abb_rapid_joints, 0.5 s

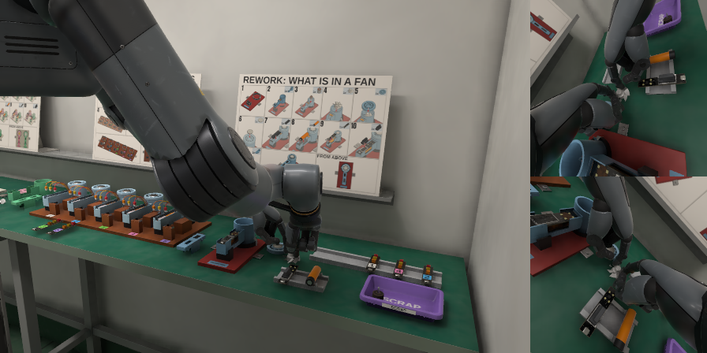R joints 22 29 -54 87 33 -49 4, 512 -56 32, -9 -10 -99, 66 74 -14, 0, tips 35 77 94, 30 110 121, 6 40 65, -13 38 60. L joints 28 36 -75 95 9 -57 71, 476 51 33, -13 3 -99, -97 20 14, 0, tips 35 -77 94, 30 -110 120, 6 -40 65, -13 -38 59. Torso joints 802. Base. Camera 68 -716 418, 46 86 -23, 88 -47 2
T_ROB_R: MoveAbsJ [22.4,28.6,-54.4,87.5,32.9,-49.3,4.1], vmax, fine, tool0;
T_ROB_R: g_MoveTo 0.0;
T_ROB_R: Set_thumb [35.1,77.1,94.0];
T_ROB_R: Set_index [29.5,109.9,120.9];
T_ROB_R: Set_middle [5.6,40.3,64.5];
T_ROB_R: Set_ring [-13.0,37.6,59.5];
T_ROB_L: MoveAbsJ [28.4,35.8,-75.0,94.8,8.9,-56.7,70.9], vmax, fine, tool0;
T_ROB_L: g_MoveTo 0.0;
T_ROB_L: Set_thumb [35.2,-76.9,94.1];
T_ROB_L: Set_index [29.5,-109.7,120.4];
T_ROB_L: Set_middle [5.6,-40.5,64.7];
T_ROB_L: Set_ring [-13.0,-37.8,59.4];
Set_torso [802.5];
Set_base [0.0,0.0,0.0];

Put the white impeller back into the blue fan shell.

T_ROB_R: MoveAbsJ [22.4,28.8,-54.2,88.3,32.8,-49.9,4.4], vmax, fine, tool0;
T_ROB_R: Set_thumb [35.3,76.4,94.5];
T_ROB_R: Set_index [29.7,110.6,120.2];
T_ROB_R: Set_middle [5.6,39.7,65.2];
T_ROB_R: Set_ring [-13.2,37.6,60.0];
T_ROB_L: MoveAbsJ [28.6,35.9,-74.7,95.6,9.1,-57.4,70.8], vmax, fine, tool0;
T_ROB_L: Set_thumb [35.3,-76.8,94.2];
T_ROB_L: Set_index [29.8,-110.4,120.5];
T_ROB_L: Set_middle [5.6,-40.5,64.6];
T_ROB_L: Set_ring [-12.8,-37.9,59.3];
